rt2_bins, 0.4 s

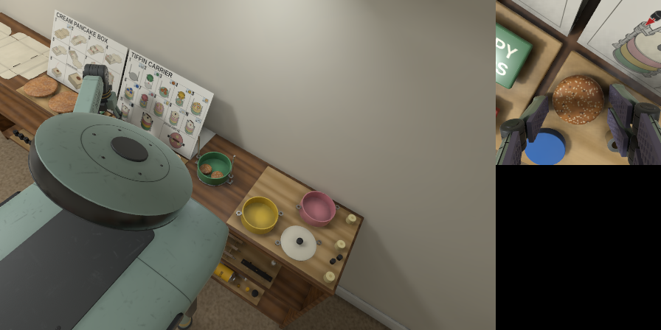R 527 601 27, 0 0 -100, 54 -84 0, 62. Base. Camera -34 -275 1037, 57 21 -79, 52 -84 15

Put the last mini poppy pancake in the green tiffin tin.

0 128 128 127 128 128 128 163 128 128 128
